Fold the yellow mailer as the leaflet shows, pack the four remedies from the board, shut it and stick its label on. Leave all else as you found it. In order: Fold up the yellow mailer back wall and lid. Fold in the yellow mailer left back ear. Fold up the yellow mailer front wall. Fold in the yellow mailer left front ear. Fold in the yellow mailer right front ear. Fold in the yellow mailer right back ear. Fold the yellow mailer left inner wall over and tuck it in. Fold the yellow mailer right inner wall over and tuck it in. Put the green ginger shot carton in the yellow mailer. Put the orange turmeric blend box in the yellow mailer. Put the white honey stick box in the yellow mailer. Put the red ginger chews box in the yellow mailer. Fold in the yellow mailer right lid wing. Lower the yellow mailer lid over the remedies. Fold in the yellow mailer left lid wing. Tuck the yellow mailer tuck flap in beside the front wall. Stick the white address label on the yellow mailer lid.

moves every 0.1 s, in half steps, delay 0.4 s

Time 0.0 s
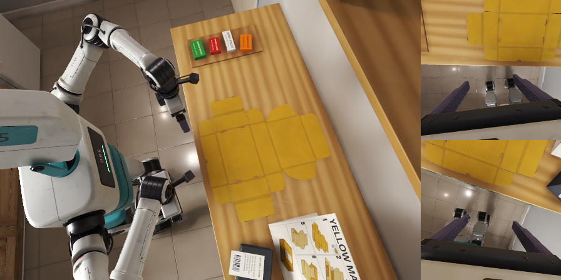C571 R452714268500600500538500407128e436630197 L454701344500600500538500407128e398645393

hold
R500494500 L500494500
R500480500e500482500 L500480500e500482500
R500464500e500464500 L500464500e500464500
R500456500e500456500 L500456500e500456500
R500458500e500458500 L500458500e500458500
R500464500e501460502 L500464500e500460500
R500480500e503474500 L500480500e501474502
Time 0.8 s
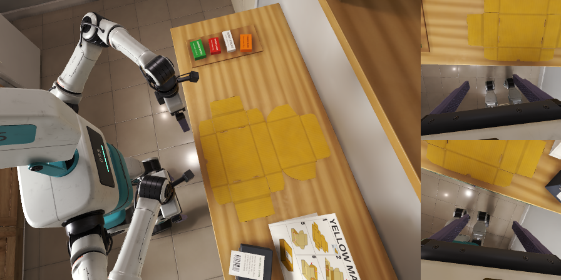C571 R452711268500600500538500407128e436629197 L454698344500600500538500407128e398644392

hold
hold
hold
hold
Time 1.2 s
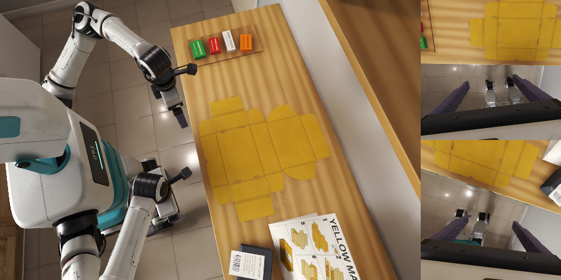C571 R452702268500600500538500407128e436619197 L454689343500600500538500407128e398634392

hold
B505500495
B518500484
B533499471
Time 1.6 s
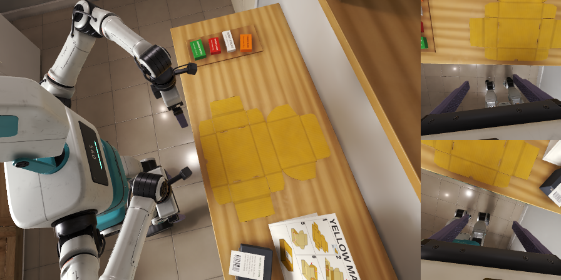C571 R452702268500600500538500407128e436618197 L454689344500600500538500407128e398634393

B543499464
R504502499 L504502499 B542499465
B531499473
B514499487
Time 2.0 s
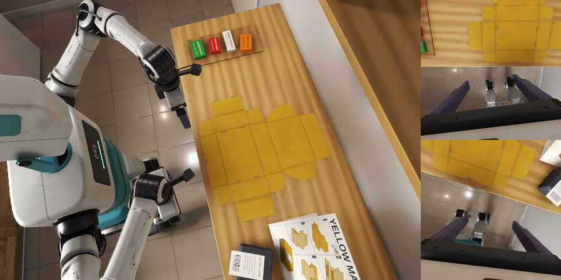C571 R455702267501600500535500406128e437618196 L460689342501600500535500406128e403633393

R494498499 L494498499
hold
hold
hold
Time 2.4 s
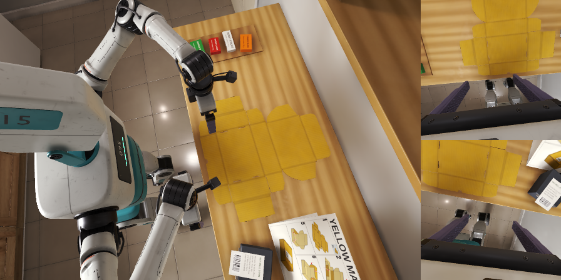C571 R470702264500600500526500403128e444618194 L481690338500600500526500403128e430633394

hold
hold
hold
L500500497
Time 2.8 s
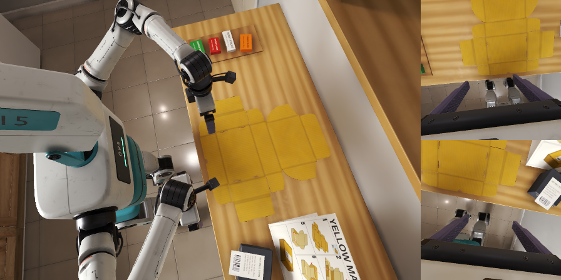C571 R469702264500600500526500403128e444618194 L480689338500600500526500403128e431634394

L498502491496496501500
L495502484491490502500
L492502473484486502500e495500507
L489502463478482505500e492498509
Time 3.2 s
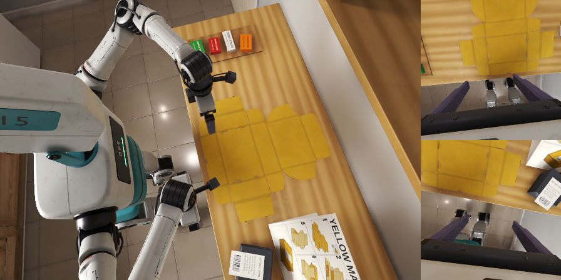C571 R469702264500600500526500403128e444618194 L480689338500600500526500403128e431634394

L487500454475476507500e493502511
L485496446470470511500e493504513
L483492437466464515500e490504516
L484482431461458518500e489506519
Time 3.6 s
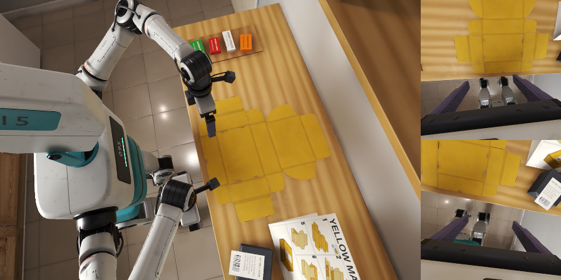C571 R469702264500600500526500403128e444618194 L479690334499600493532494405128e430634394

L484472426457452524500e488506520
L485462423454448532500e486508521
L490450423452442539500e483508524
L497436426448438547500e482510525
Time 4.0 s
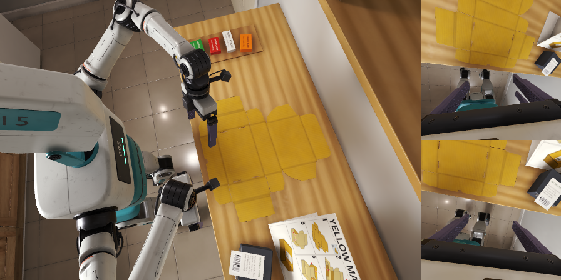C571 R469702264500600500526500403128e444618194 L475689321495594467557476422128e428634397

L506422434444434555500e480510526
L519412447443432563500e478512527
L533408461441432573500e478514527
L549406479438430583500e478514527
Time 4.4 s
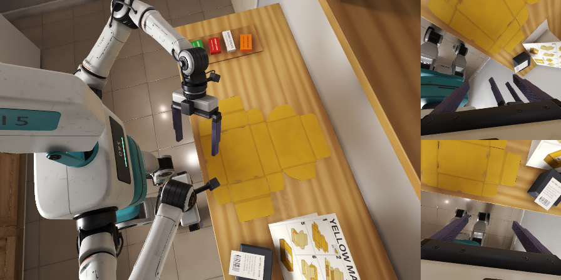C571 R469702264500600500526500403128e444618194 L472679304494575434589475463128e425635401

L567410500436430590500e476514527
L578420524432432595500
L593434549429432600500
L601454573426432603500
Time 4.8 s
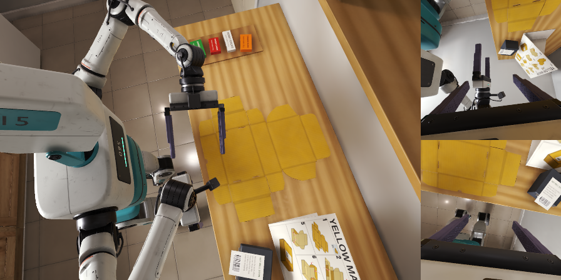C571 R469702264500600500526500403128e444618194 L476663294504544410599512510128e421637407

L602476593423434600500
L595500606426436593500
L582524616431436583500
L564544618439436577500
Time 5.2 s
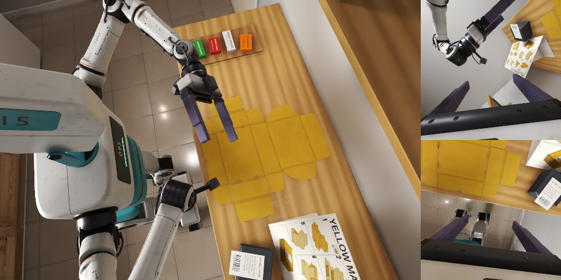C571 R469702264500600500526500403128e444618194 L496644300540507409539589524128e415640413

L545562618445438572500
L524580614450440568500e480514516
L501596607451442567500e482520517
L477606600456444566500e480514513
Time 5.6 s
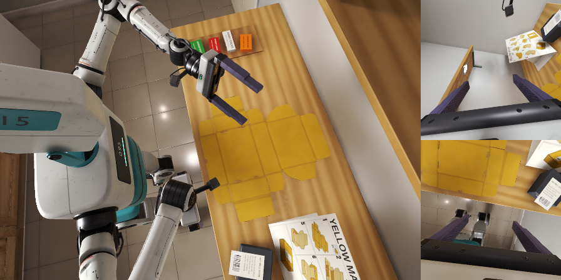C571 R469702264500600500526500403128e444618194 L516646324577504436472592473128e409644418

L457610588461446564500e480510511
L439610577467448562500e482508509
L424604565473450560500e485508510
L414596556478454556500
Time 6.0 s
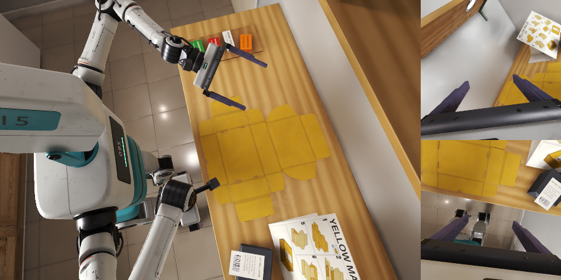C571 R469702264500600500526500403128e444618194 L519664348590530468456551426128e405646421

L407586546483458552500
L404574540486462550500
L405560532491466546500
L409550527494470541500
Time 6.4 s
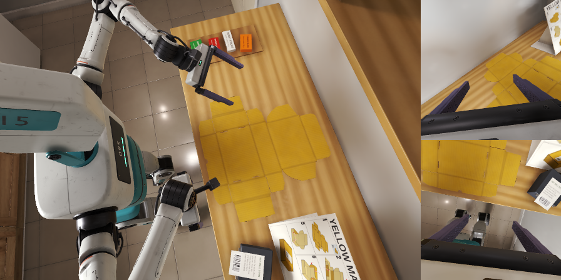C571 R469702264500600500526500403128e444618194 L504688364576564489475513404128e400649424

L415540522496474537500
L424530517497478531500e494506502
L437522514500482526500e495506504
L449516513501486520500e498506501
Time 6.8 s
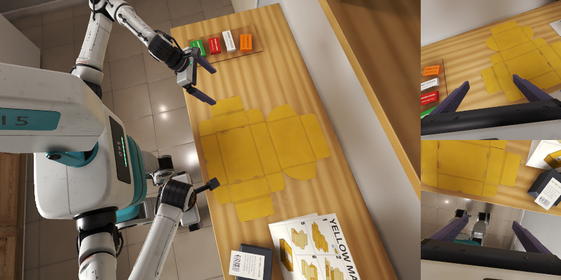C571 R469702264500600500526500403128e444618194 L483703372550586499501499400128e396650425

L461510508500490516500
L473506504499494511500
L487502503
L497500500501500502500
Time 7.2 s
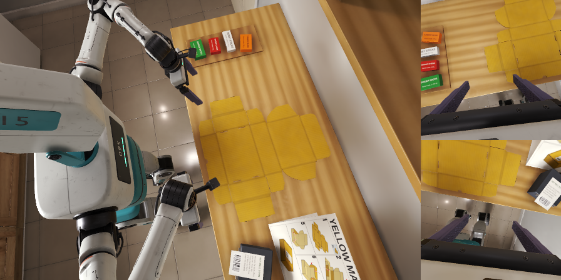C571 R469702264500600500526500403128e444618194 L469709376532595504516498401128e394652426

L500500500501500502500
hold
hold
hold
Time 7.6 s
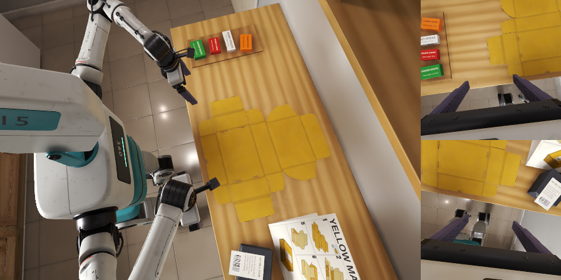C571 R469702264500600500526500403128e444618194 L462711377524597505522499402128e393652427

R500500503503502500500
R499498506506506501500
R499494508508510501500e489500493
R499492511512516503500
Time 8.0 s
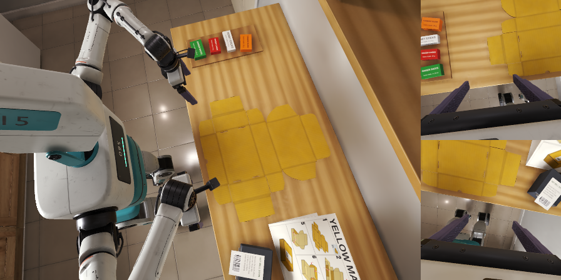C571 R469702264500600500526500403128e444618194 L462711377523597505522500402128e394652427

R500488516515520503500e480500485
R502484522521526504500e476498483
R504478527525530506500e474502477
R507472531529534508500e472508474
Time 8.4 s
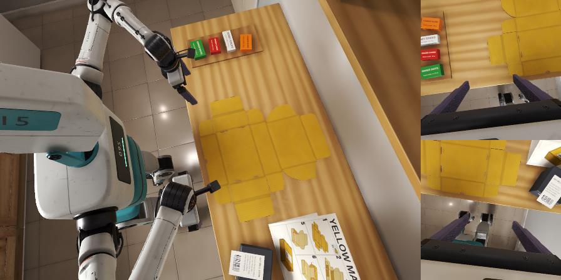C571 R468701265500600505520505402128e443619193 L462711377523597505522500402128e394652427

R509466534535538508500e466512471
R513456538539542510500e464514465
R520446541544546514500e464518465
R527434540548548515500e461522464
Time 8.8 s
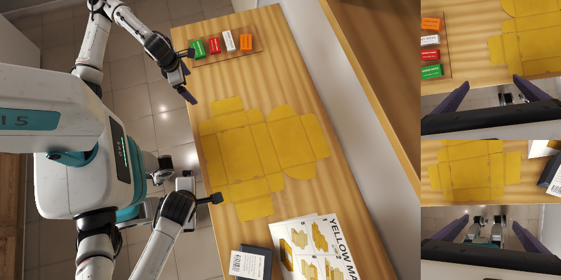C571 R469697270499598522499522402128e438619189 L462711377523597505522500402128e394652427

R533422538555550518500e462528462
R539408533559552519500e462534459
R544398523563552524500e464538462
R551388513566552529500e466544463
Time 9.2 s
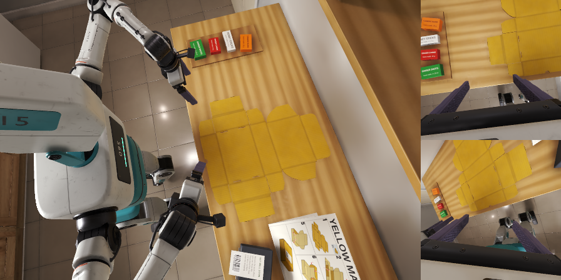C571 R473687278503586551465549420128e431622182 L462711377523597505522500402128e394652427

R558380499572550532500e471550464
R563376483576548537500e475554466
R567376465579544542500e481558469
R570382450582540545500e488562472
